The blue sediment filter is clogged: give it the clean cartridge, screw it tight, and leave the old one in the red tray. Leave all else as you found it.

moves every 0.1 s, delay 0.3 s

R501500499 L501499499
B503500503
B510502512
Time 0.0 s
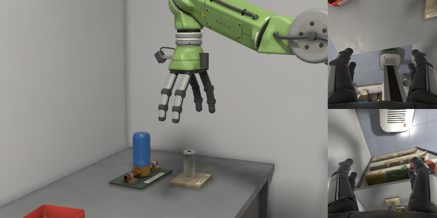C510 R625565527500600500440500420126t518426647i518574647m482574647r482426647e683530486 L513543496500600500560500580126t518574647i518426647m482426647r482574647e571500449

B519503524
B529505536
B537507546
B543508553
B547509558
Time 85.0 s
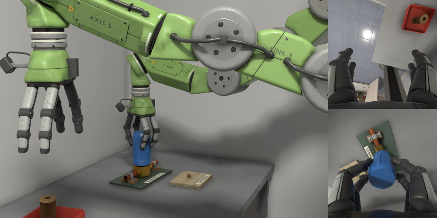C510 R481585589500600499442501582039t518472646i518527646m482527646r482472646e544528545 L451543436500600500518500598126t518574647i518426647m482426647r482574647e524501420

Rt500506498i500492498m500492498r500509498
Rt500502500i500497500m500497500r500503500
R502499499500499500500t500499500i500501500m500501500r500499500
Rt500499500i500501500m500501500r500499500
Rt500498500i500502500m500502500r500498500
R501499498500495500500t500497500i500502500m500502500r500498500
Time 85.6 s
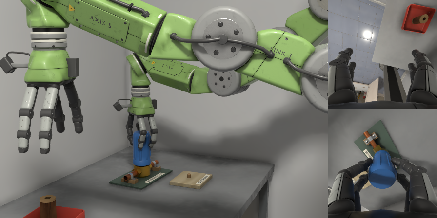C510 R482585589500600500451500587040t519472646i518528646m482528646r482472646e545528544 L451543436500600500518500598126t518574647i518426647m482426647r482574647e524501420

R501499498500474500500t500495500i500505500m500505500r500495500
R502499499500452501500i500505500m500506500r500495500
R502498499500443500500
R502498499500441500500m500502500
R501498498500441500500
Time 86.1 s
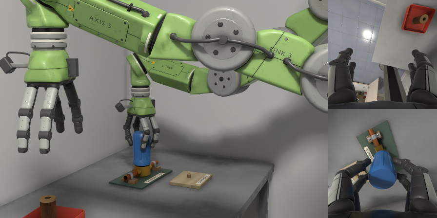C510 R481585589500600500429500570049t519467646i518532646m482532646r482468646e545528544 L451543436500600500517500598126t518574647i518426647m482426647r482574647e524501420

R501499498500441500500
R501499499500441500500
R501499499500441500500
R501498499500440500500
R502498499500440500500
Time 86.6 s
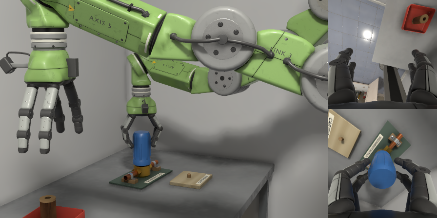C510 R482585589500600500405500467053t519466646i518535646m482535646r482465646e545528544 L451543436500600500518500598126t518574647i518426647m482426647r482574647e524501420

R502498499500441500500t500499500
R501498498501441500500
R501499498501441500500
R501499499500441500500
R502499499500441500500
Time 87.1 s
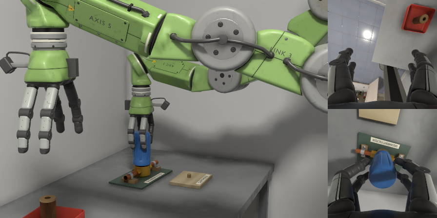C510 R482584589500600500489500401053t519465646i518535646m482535646r482465646e545526544 L451543436500600500518500598126t518574647i518426647m482426647r482574647e524501420

R502498499500441500500
R502499498500441500500
R501498499500441500500
R501498499500441500500
R501498499500440501500
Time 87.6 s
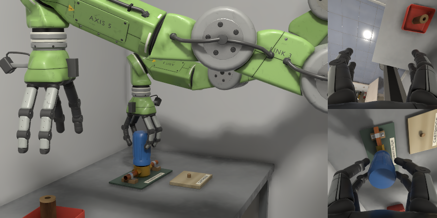C510 R482585589500600500585500447054t519465646i518535646m482535646r482465646e545524544 L451543436500600500518500598126t518574647i518426647m482426647r482574647e524501420

R501499498500441501500
R502499498500445500500
R502499499500466500500
R501498499500488500500
hold
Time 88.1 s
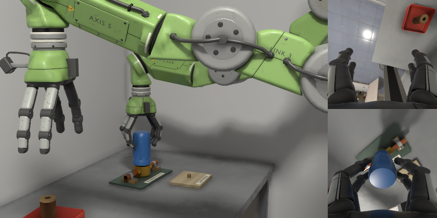C510 R482585589500600500579500561054t519465646i518535646m482535646r482465646e545520544 L451543436500600500518500598126t518574647i518426647m482426647r482574647e524501420

hold
R502500498t500502500i500498500m500498500r500503500
Rt500504500i500495500m500495500r500505500
R501500499500501500500t500504500
R501499499t500505500i500496500m500495500r500505500
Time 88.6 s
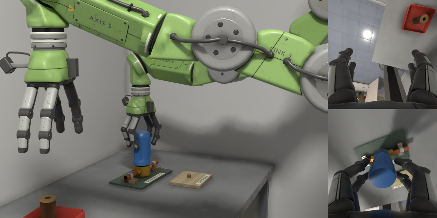C510 R482585589500600500573500569054t519465646i518534646m482535646r482465646e545520544 L451543436500600500518500598126t518574647i518426647m482426647r482574647e524501420

R501499499501501501500t500504500i500496500m500495500r500504500
R501499499501505501500t500501500i500497500m500498500
R501498499500526500500t500507498i500487497m500488497r500513497
R502499499500547500500t500515496i500477493m500477493r500523493
R501499499500557500500t500518494i500474491m500474491r500526491
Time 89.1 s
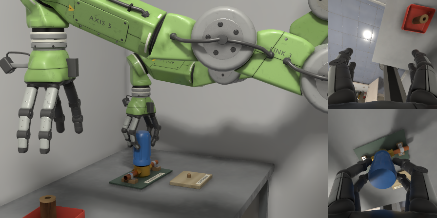C510 R482585589500600500574500567044t519471646i518530646m482530646r482471646e545520544 L451543436500600500518500598126t518574647i518426647m482426647r482574647e524501420

R501498499500559500500t500516495i500477492m500477492r500524491
R501498499500560500500t500513496i500479493m500480493r500521493
R501498499500559500500t499511497i500481495m500482495r500519495
R501498499500559500500t499510497i500482495m500483495r500517495
R502498499500559500500i500483495m500484495r500516495
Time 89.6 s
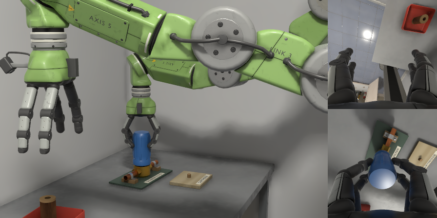C510 R482585589500600500598500482039t519473646i518528646m482527646r482473646e545523544 L451543436500600500518500598126t518574647i518426647m482426647r482574647e524501420

R502498499500559500500t499509498i500484496m500485496
R501498499500560500500
R501498498500560500500m500484496
R502498498500559500500
R502499499500559500500
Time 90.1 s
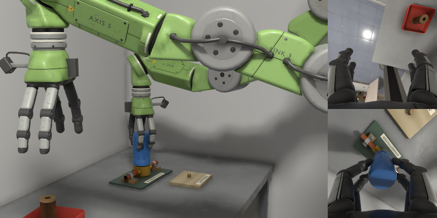C510 R482585589500600500526500403040t519472646i518528646m482528646r482473646e545525544 L451543436500600500517500598126t518574647i518426647m482426647r482574647e524501420

R501499499500560500500
R502498498500560500500
R502498498500559500500i500485496m500485496r500515496
R501499499500559500500
R501498498500559500500
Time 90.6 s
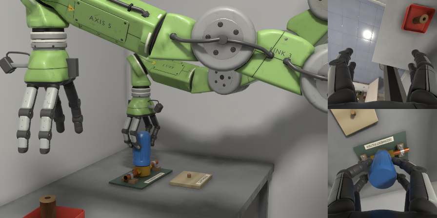C510 R482585589500600500417500444040t518472646i518528646m482528646r482472646e545528544 L451543436500600500518500598126t518574647i518426647m482426647r482574647e524501420

R502498498500559500500
R501499498500559500500m500486496
R501499498500560500500
R502498498500556500500i500486496
R502498498500534500500
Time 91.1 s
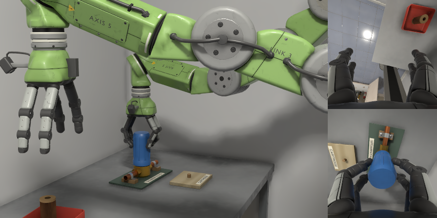C510 R482585589500600500408500540040t518472646i518528646m482528646r482472646e545528544 L451543436500600500518500598126t518574647i518426647m482426647r482574647e524501420

R501498498501512500500
hold
hold
Rt500507498i500489497m500489497r500511497
R501498498500499500500t500502499i500496499m500496499r500504499
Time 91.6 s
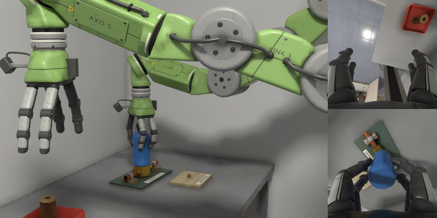C510 R482585589500600500452500588040t518472646i518528646m482528646r482472646e545529544 L451543436500600500518500598126t518574647i518426647m482426647r482574647e524501420

Rt500499500i500501500m500501500r500499500
R501498498500499500500t500499500i500501500m500501500r500499500
Rt500498500i500502500m500502500r500498500
R501499499500495500500t500498500i500502500m500502500r500498500
R501499499500475500500t500495500i500505500m500505500r500495500
R502498499500453500500i500504500r500495500
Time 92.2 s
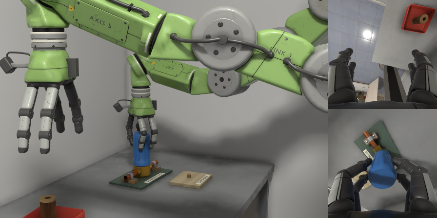C510 R482585589500600500450500587043t519470646i518530646m482530646r482470646e545529544 L451543436500600500518500598126t518574647i518426647m482426647r482574647e524501420

R502499499500443500500r500497500
R502499499500441500500
R502499498500442500500
R501498499500442500500
R501498499500441500500
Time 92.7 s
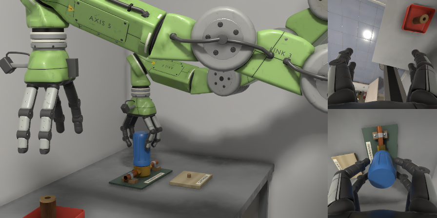C510 R481585589500600500410500544053t519466646i518534646m482534646r482465646e545528544 L451543436500600500517500598126t518574647i518426647m482426647r482574647e524501420

R501499498500441500500
R502499498500442500500
R502498499500442500500
R501498499500441500500
R501499499500441500500
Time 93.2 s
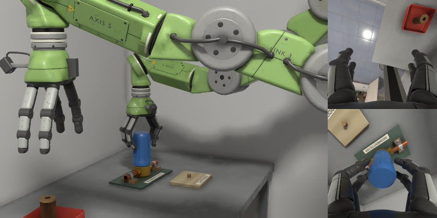C510 R481585589500600500421500439053t519465646i518534646m482535646r482465646e545527544 L451543436500600500518500598126t518574647i518426647m482426647r482574647e524501420

R501499498500442500500
R502498498500442500500
R501498499501441500500
R501499499501441500500
R502499499500442500500
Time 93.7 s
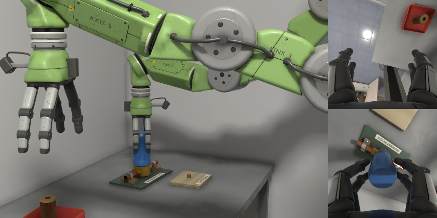C510 R481585589500600499519499402053t519465646i518534646m482535646r482465646e545525544 L451543436500600500518500598126t518574647i518426647m482426647r482574647e524501420

R502498499500442500500
R501498499500441500500
R501499498500441500500
R501499498500442500500
R502498499500446500500
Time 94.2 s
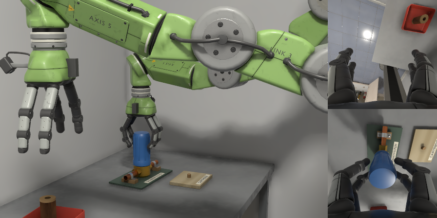C510 R482585589500600500596500474053t519465646i518534646m482535646r482465646e545523544 L451543436500600500518500598126t518574647i518426647m482426647r482574647e524501420

R502498499500466500500
R502499499500488500500
hold
hold
R501499499t500502500i500498500m500498500r500502500
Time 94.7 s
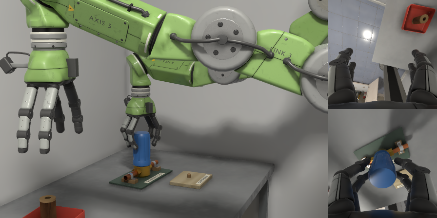C510 R482585589501600500576500565053t519465646i518534646m482535646r482465646e545520544 L451543436500600500518500598126t518574647i518426647m482426647r482574647e524501420

R501500499500501501500t500508500i500492500m500492500r500508500
R501500498t500511500i500488500m500488500r500512500
R501499498500501500500t500511500i500488500m500489500r500512500
Rt500499500i500499500m500499500r500501500
R501499499500505500500t500508497i500486496m500487496r500512496
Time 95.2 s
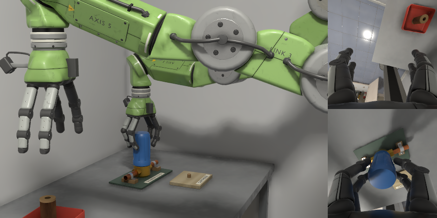C510 R482586589500600500577500564042t519471646i518529646m482529646r482471646e545521544 L451543436500600500518500598126t518574647i518426647m482426647r482574647e524501420

R501499499500525500500t500517493i500473489m500474490r500525490
R501499499500546500500t500524491i500465485m500466486r500533486
R501499499500556500500i500467486
R502498498500557500500
R501498498501557500500
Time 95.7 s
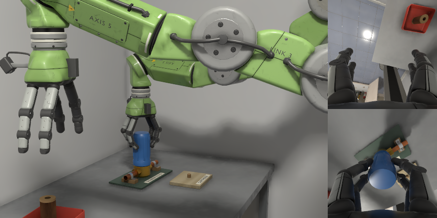C510 R481586589500600500595500532037t519474645i518527646m482527646r482474646e545522544 L451543436500600500518500598126t518574647i518426647m482426647r482574647e524501420

R501498499501558500500
R501498498500558500500
R501498499500558500500
R501498498500558500500
R501498498500557500500
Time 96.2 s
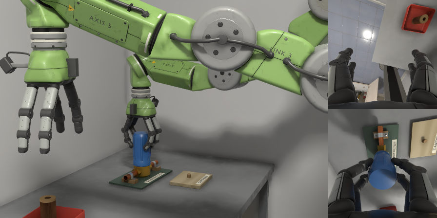C510 R482586589500600500580500439037t519474645i518527646m482527646r482474646e545524544 L451543436500600500518500598126t518574647i518426647m482426647r482574647e524501420

R501498498500557500500
R501498498500557500500
R501498498500558500500
R501498498500558500500
R501498498500558500500
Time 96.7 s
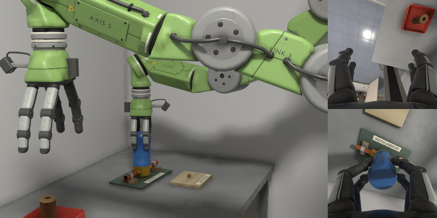C510 R482586589500600500472500404037t519474645i518527646m482526646r482474646e545527544 L451543436500600500518500598126t518574647i518426647m482426647r482574647e524501420

R501498498500557500500
R501498498500557500500
R501498498500558500500
R501498498500558500500
R501498498500556500500
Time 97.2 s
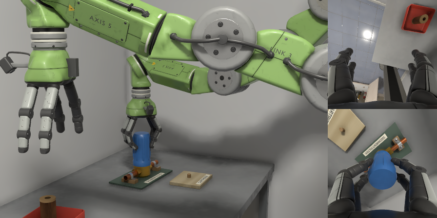C510 R482586589500600500402500480037t519474645i518527646m482526646r482474646e545528544 L451543436500600500518500598126t518574647i518426647m482426647r482574647e524501420

R501498498500547500500
R501498498500536500500
R501498498500527500500
R501498498501521500500
R501498498501512500500
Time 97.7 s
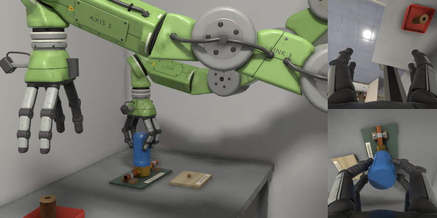C510 R482586589500600500425501566037t519474645i518527646m482527646r482474646e545528544 L451543436500600500518500598126t518574647i518426647m482426647r482574647e524501420

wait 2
Rt499517494i501475491m501475491r501524491
Rt500506499i500491498m500491498r500509498
R501498499500502500500t500499500i500501500m500501500r500499500
Rt500499500i500501500m500501500r500499500
R501498498500501500500t500499500i500502500m500501500r500499500
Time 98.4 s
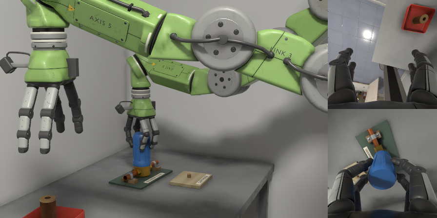C510 R482586589500600500437500578037t519473646i518526646m482527646r482474646e545529544 L451543436500600500518500598126t518574647i518426647m482426647r482574647e524501420

Rt500499500i500502500m500502500r500499500
Rt500495500i500506500m500505500r500495500
R502499499500500501500t500488500i500513500m500513500r500487500
Rt500484500i500517500m500517500r500479499
R502497499500499500500t500484500i500516500m500516500r500483500
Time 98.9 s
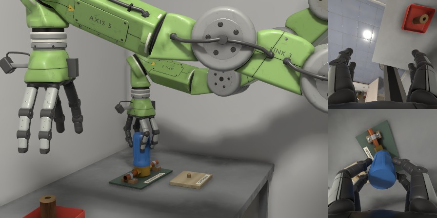C510 R481586589501600500438500578043t519470646i518530646m482530646r482470646e545528544 L451543436500600500518500598126t518574647i518426647m482426647r482574647e524501420

R501490499m500510500r500490500
R501481499
R501467498
R502455498
R502450498
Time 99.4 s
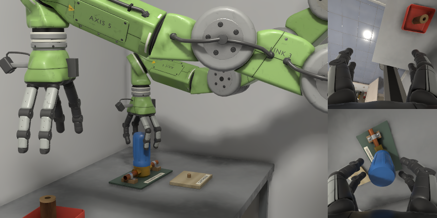C510 R481582589500600500437500578083t519450646i518549646m482549646r482450646e545528545 L451543436500600500517500598126t518574647i518426647m482426647r482574647e524501420

R502453499
R501464499
R501476499
R501487498
hold
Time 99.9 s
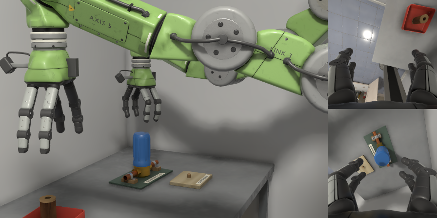C510 R482561589499600500437499578084t519450646i518549646m482550646r482450646e543522546 L451543436500600500518500598126t518574647i518426647m482426647r482574647e524501420

hold
R502499499
hold
hold
hold
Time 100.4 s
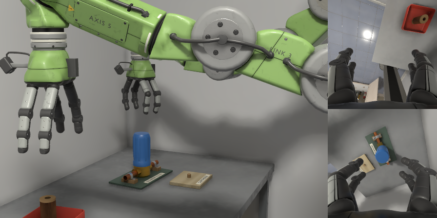C510 R481556589500600500437500578084t519450646i518549646m482550646r482450646e542518547 L451543436500600500518500598126t518574647i518426647m482426647r482574647e524501420

hold
hold
hold
hold
hold
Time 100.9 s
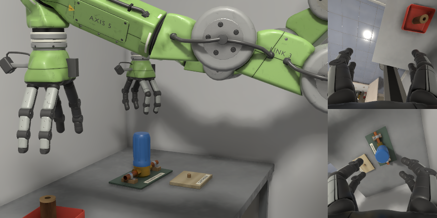C510 R481557589500600500437500578084t519450646i518549646m482550646r482450646e542518547 L451543436500600500518500598126t518574647i518426647m482426647r482574647e524501420

done
